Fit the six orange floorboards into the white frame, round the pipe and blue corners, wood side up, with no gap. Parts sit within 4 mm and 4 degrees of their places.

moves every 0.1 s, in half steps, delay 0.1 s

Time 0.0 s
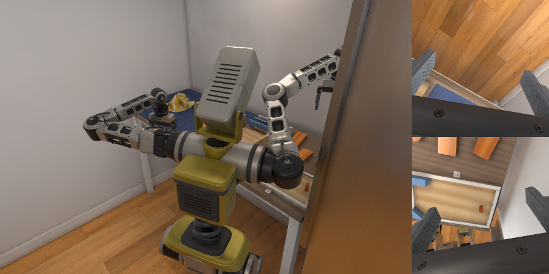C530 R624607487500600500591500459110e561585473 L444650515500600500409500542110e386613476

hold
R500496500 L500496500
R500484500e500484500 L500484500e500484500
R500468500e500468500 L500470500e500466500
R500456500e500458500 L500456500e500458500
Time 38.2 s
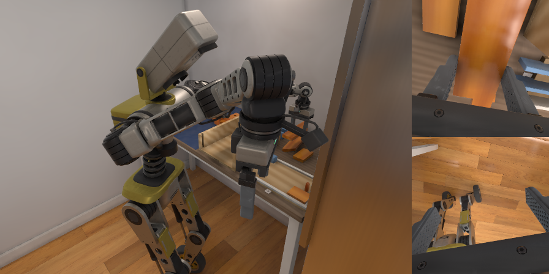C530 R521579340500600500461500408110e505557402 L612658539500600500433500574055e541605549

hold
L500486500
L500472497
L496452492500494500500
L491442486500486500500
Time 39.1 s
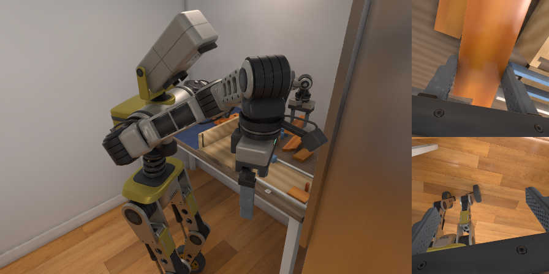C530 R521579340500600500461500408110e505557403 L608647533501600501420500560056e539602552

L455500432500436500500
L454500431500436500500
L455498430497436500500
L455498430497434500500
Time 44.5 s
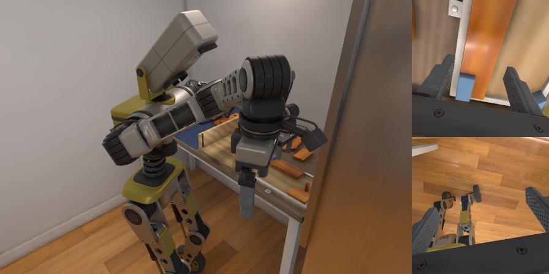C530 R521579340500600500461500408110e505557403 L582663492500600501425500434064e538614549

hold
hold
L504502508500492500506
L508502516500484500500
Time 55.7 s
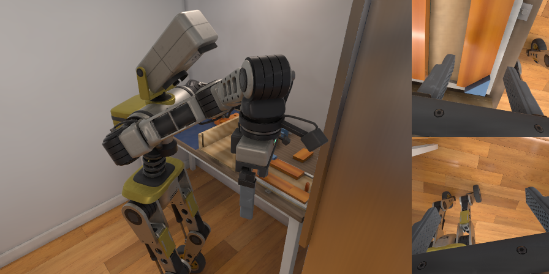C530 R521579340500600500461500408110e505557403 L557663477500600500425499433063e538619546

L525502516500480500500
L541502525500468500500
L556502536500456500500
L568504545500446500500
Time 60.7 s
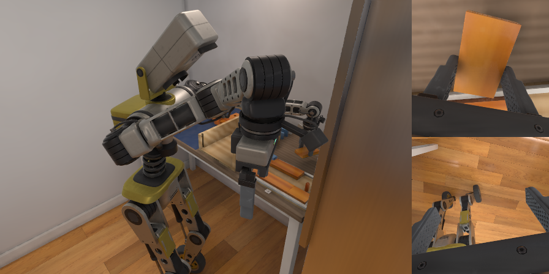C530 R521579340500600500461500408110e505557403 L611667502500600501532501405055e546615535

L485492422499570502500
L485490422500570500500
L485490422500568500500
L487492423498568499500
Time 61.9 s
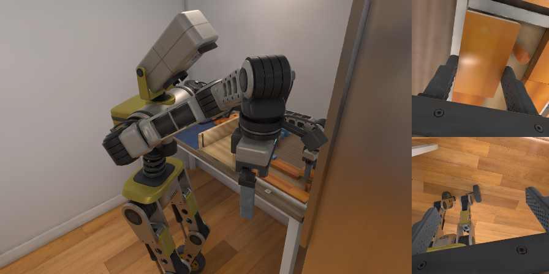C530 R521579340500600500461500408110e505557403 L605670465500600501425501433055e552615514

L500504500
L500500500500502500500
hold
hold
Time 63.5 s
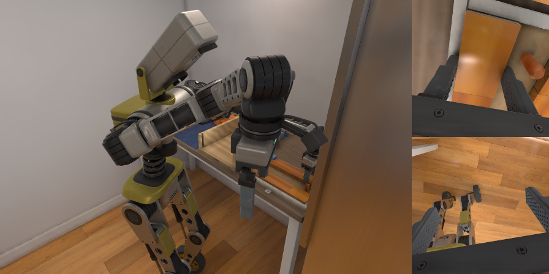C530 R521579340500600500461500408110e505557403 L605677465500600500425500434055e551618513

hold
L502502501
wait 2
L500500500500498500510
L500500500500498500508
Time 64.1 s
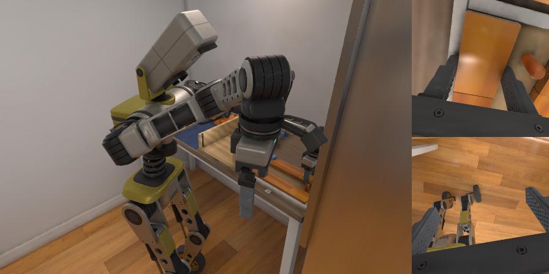C530 R521579340500600500461500408110e505557403 L605678465500600500425500434057e551618513

L500500500
L500492500
L500480500
L500462500
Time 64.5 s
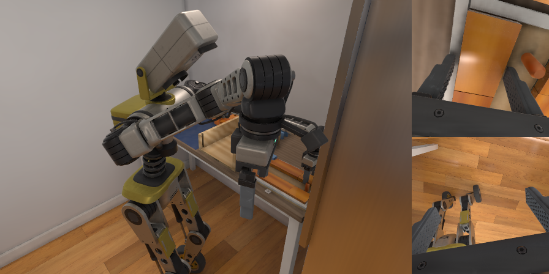C530 R521579340500600500461500408110e505557403 L605677466500600500426500433063e551618513

L500450500
L498448499
L500456500502500501500
L500468500
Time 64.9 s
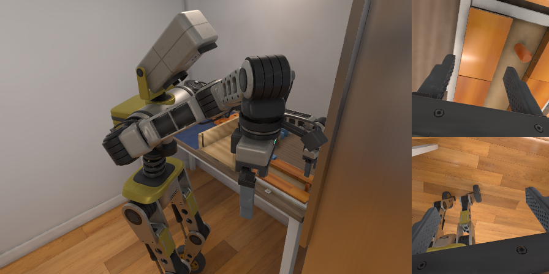C530 R521579340500600500461500408110e505557403 L605667466500600500426500433063e552614515

L500480500e501498496
L500490500
hold
hold
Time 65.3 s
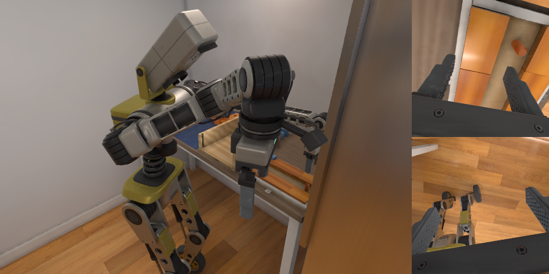C530 R521579340500600500461500408110e505556403 L605663466499600500426500433063e553613514

hold
hold
hold
L500502500
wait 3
L494494505
L483486513
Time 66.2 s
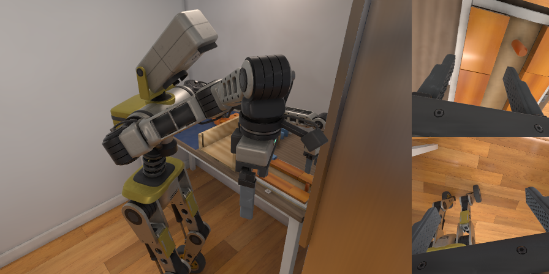C530 R521579340500600500461500408110e505556403 L605663466499600501426500433063e552613514

L467474525
L451462536
L439448549
L429440557e478480588
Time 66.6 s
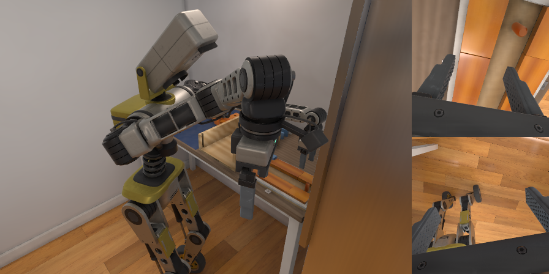C530 R521579340500600500461500408110e505556403 L598658470500600501426500433063e551613523

L430442555e476470584
L436448547499500502500e477462572
L447458538e478460561
L459466532
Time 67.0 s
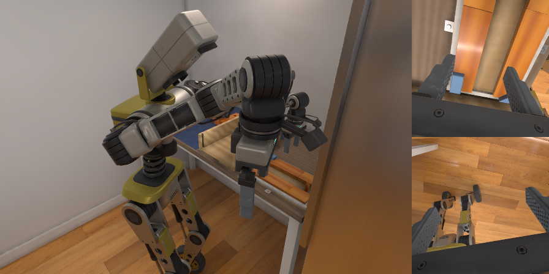C530 R521579340500600500461500408110e505557403 L584646482500600500426500433063e546607541

L472476521
L483486513
hold
L497498500
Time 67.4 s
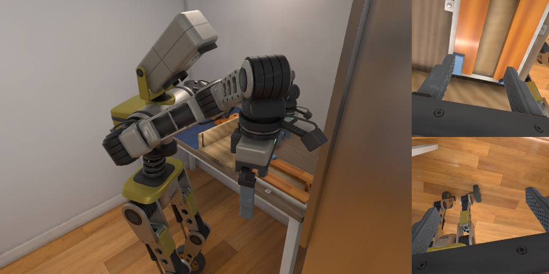C530 R521579340500600500461500408110e505557402 L577641487500600500426500433063e543603547

hold
L500500500
hold
B495500504
B484500511
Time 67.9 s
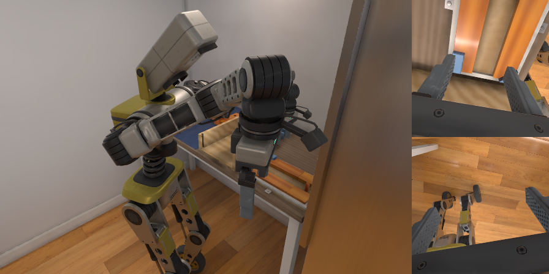C530 R521579340500600500461500408110e505557403 L577640487500600500426500433063e543603548

B472499520
B461499528
B452499534
L499500502 B444498539
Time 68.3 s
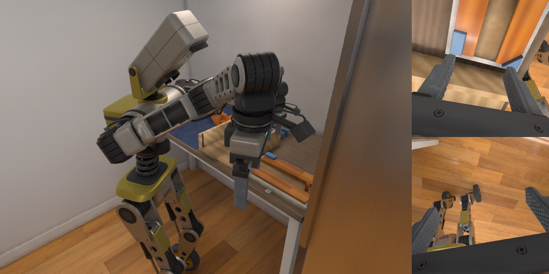C530 R518579348500600500467500406110e498557409 L566640497499600500429499429063e528603556

R499498502 B439497543
R499498502 B435497546
B433497548
L499500502 B434497548
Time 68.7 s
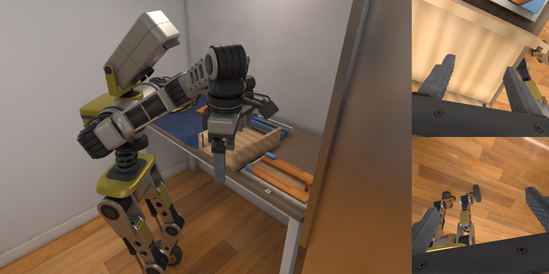C530 R507579366500600500479500402110e480557425 L536640521500600500439499421063e491603574

B437498545
B442498542
B448498537
R501502498 B456498531
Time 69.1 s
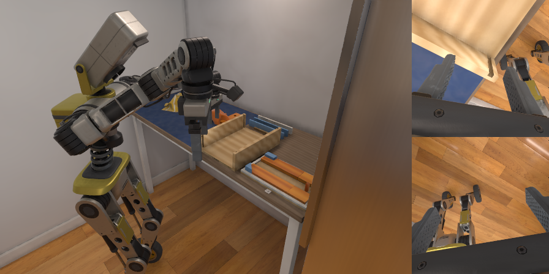C530 R493579384500600500492500400110e458557438 L500640541500600500450499413063e448603588

L502500497 B466499524
B477500517
R504502498 B488500509
hold
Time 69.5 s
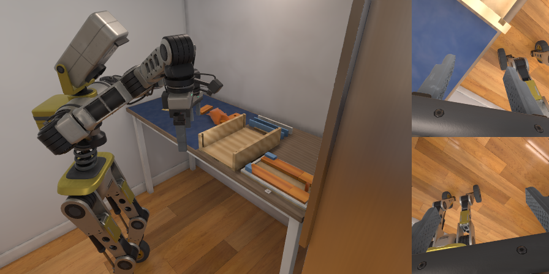C530 R484579393500600500500500400110e445557445 L479640550500600500457500410063e424603593

hold
hold
L500500500
hold
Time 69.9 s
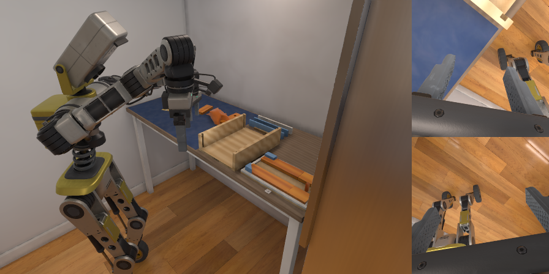C530 R484579393500600500500500400110e445557445 L478640551500600500457500410063e423603593

hold
L502500501500500500460
L506504509503498500460
L511506518507494498460
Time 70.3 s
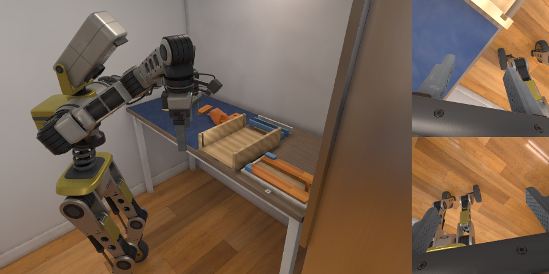C530 R484579394500600500500500400110e444557445 L478640551500600500457500410062e423603593

L525512533512486494470
L537520552517480490500
L549526568522474487500
L556528579526470482500
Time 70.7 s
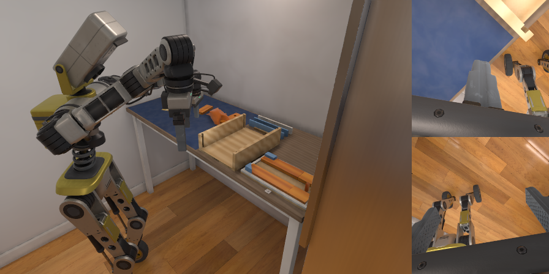C530 R484579393500600500500500400110e444557445 L483643558503600508466509406000e423603593

L560530584527470480500
L560530587527470477500
L560528587526470475500
L562528585525470473500
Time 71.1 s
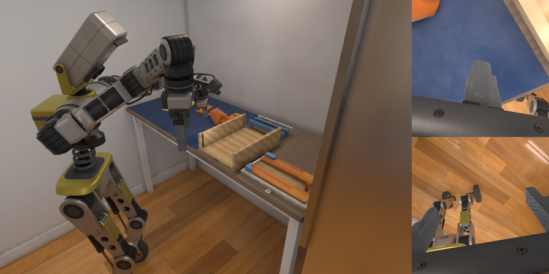C530 R484579394500600500500500400110e444557445 L496649575512595528490530405000e425605592

L562528585526470472500
L562526585524472471500
L558526583522474469500
L556524579521476468500
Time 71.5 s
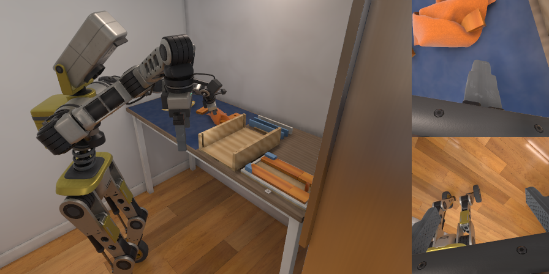C530 R484579394500600500500500400110e444557445 L509655594521585549518546413000e428608588

L549524568519480471500
L540524557515484476500
L531532542509490484500
L520540530506496492500
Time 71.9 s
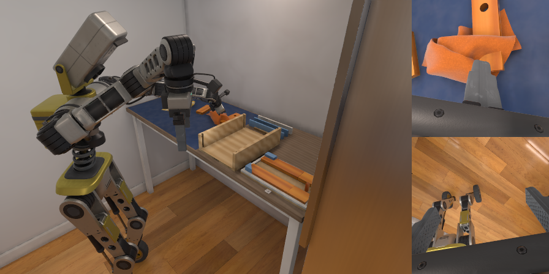C530 R484579394500600500500500400110e444557445 L519661609528572563540551424000e433611583

L511536518504500495500
L506524509
L502512504
L500504500
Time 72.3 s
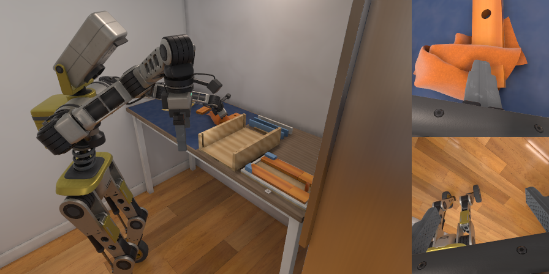C530 R484579394500600500500500400110e444557445 L522668614530569566544551426000e435614579

hold
hold
L502510507e509498494
L507522515500498500500e516494485
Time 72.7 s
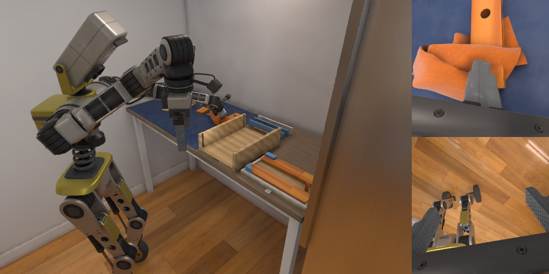C530 R484579394500600500500500400110e444557445 L522668614530569566544551426000e435615579

L510532520
L510534520
L505532511
L500520503
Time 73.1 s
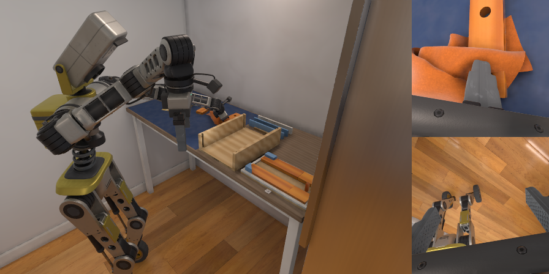C530 R484579393500600500500500400110e444557445 L524674617529569566544551426000e439615574

L495510496
L487508491e491494518
L473510480
L459510475
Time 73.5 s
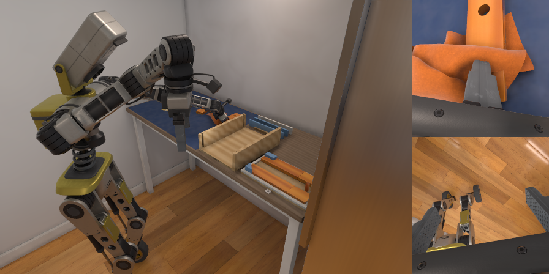C530 R484579393500600500500500400110e444557445 L523676617530569566545551427000e438615575

L451510469
L449510468
L449510465
L449510465
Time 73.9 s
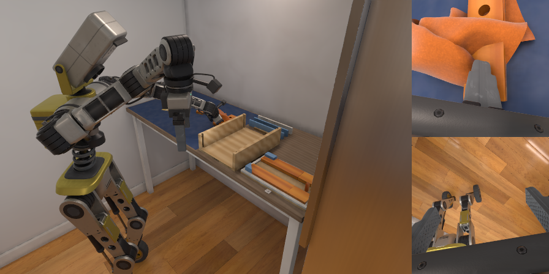C530 R484579393500600500500500400110e444557445 L514676611530568566545551427000e430614584

L449510465
L448510467
L448510467
L448510467
